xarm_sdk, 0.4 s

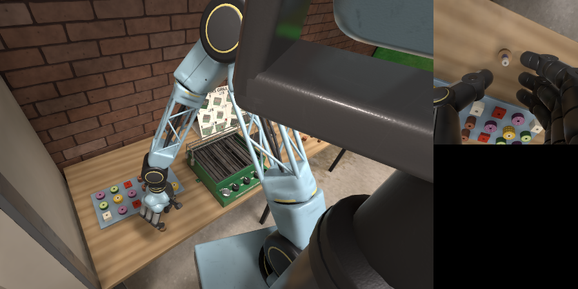R 406 316 125, -2 2 -100, -65 76 3, 34, tips 0 -29 176, 30 27 178, 0 28 178, -30 28 178. Base. Camera -72 294 947, 69 -26 -68, -27 -96 9
arm.set_servo_cartesian([405.7, 316.4, 124.8, 178.3, -0.4, -139.5])
arm.set_gripper_position(191)
arm.move_thumb(0.0, -29.4, 176.0)
arm.move_index(30.3, 27.4, 177.8)
arm.move_middle(0.0, 28.0, 178.0)
arm.move_ring(-30.3, 27.8, 177.9)
base.move(0.0, 0.0, 0.0)

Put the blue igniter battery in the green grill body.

arm.set_servo_cartesian([406.5, 317.4, 109.3, 178.3, -0.3, -139.5])
arm.set_gripper_position(195)
arm.move_thumb(0.0, -29.9, 176.1)
arm.move_index(30.3, 27.3, 177.8)
arm.move_middle(0.0, 27.9, 178.0)
arm.move_ring(-30.3, 27.7, 178.0)
base.move(-0.1, 0.0, 0.0)
